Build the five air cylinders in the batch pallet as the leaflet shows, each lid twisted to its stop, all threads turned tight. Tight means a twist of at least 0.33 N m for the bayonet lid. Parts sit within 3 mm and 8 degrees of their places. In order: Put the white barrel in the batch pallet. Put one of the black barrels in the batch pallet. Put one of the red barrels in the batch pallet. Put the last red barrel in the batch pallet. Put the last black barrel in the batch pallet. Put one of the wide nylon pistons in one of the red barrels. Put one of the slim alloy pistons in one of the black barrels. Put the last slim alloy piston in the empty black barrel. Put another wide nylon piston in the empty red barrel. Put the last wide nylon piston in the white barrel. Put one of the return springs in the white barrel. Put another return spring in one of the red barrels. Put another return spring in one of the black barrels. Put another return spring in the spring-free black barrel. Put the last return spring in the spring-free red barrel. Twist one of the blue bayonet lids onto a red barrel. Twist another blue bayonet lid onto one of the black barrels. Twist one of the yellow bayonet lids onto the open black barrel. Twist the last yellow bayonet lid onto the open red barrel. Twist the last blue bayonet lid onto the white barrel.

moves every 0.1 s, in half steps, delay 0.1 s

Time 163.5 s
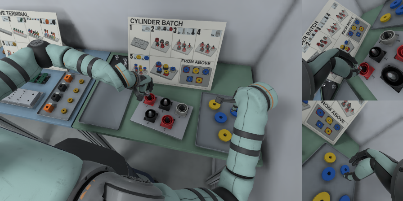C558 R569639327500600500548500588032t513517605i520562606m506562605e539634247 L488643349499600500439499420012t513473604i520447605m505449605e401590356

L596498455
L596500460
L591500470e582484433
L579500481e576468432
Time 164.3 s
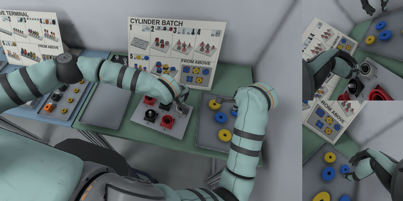C558 R569639327500600500548500588032t513517605i520562606m506562605e539634247 L521644337499600500439499420012t513473604i520448605m505449605e433586333

hold
hold
L501500499500514497500e501494504
L506504500500528497500
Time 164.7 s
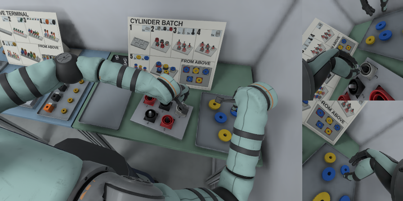C558 R569639327500600500548500588032t513517605i520562606m506562605e539634247 L521645337500600500437500422012t513473604i520448605m505449605e433586333

L506506500500532500500e495500507
L504504502500528500500
L503500500500516497500
L499498499
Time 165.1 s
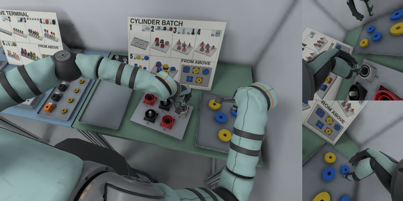C558 R569639327500600500548500588032t513517605i520562606m506562605e539634247 L523646338500600500422500437012t513473604i520448605m505449605e432585335

hold
L497496497500500500500
hold
L496496498
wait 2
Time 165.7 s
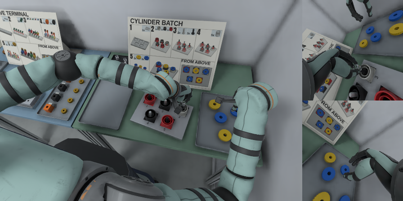C558 R569639327500600500548500588032t513517605i520562606m506562605e539634247 L523646338501600500422501438012t513473604i520448605m505449605e431586335

L497500497
L496506496500502500500
L496514496
L497522497
L497526500
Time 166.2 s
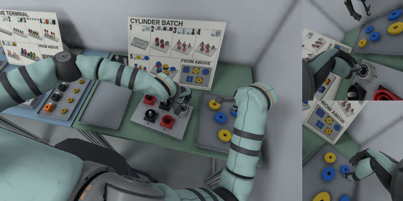C558 R569639327500600500548500588032t513517605i520562606m506562605e539634247 L523649337501600500421501439012t513473604i520448605m505449605e432588334

L497526500
L497520497
L496512498
L497504500
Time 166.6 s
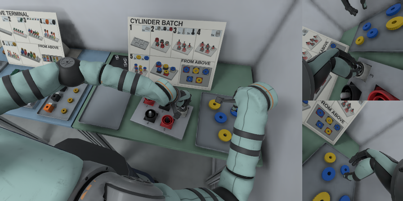C558 R569639327500600500548500588032t513517605i520562606m506562605e539634247 L523655337501600500421501438012t513473604i520448605m505449605e432591333

hold
hold
L496498498t500497499i500502499m500501500
Lt500499500i500501500m500501500
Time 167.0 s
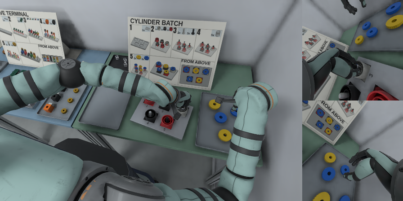C558 R569639327500600500548500588032t513517605i520562606m506562605e539634247 L523656337501600500421501438012t513473604i520448605m505449605e432592333

Lt500501500i500499500m500499500
L496492498t500501500i500498500m500499500
L496474498t500502500i500498500m500498500
L494458500t500502500i500497500m500497500
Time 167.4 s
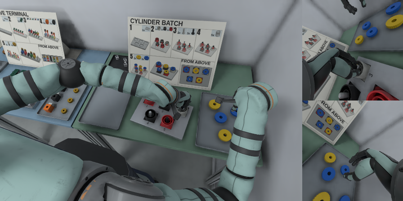C558 R569639327500600500548500588032t513517605i520562606m506562605e539634247 L523655337501600500421501438015t513475604i520446605m505448605e432590334

L479462503t500506500i500495500m500492500
L457476512500498500500t500510500i500491500m500489500e471476537
L431486521499496501500
L410492532499492501500
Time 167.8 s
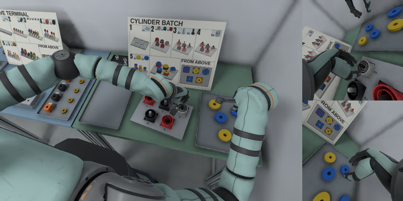C558 R569639327500600500548500588032t513517605i520562606m506562605e539634247 L516648339501600501422501438030t512482604i520439605m506439605e424585342

L401494537500490500500m500498500
L399496539499490501500
L400496544499488501500e421482546
L402496547500488503500
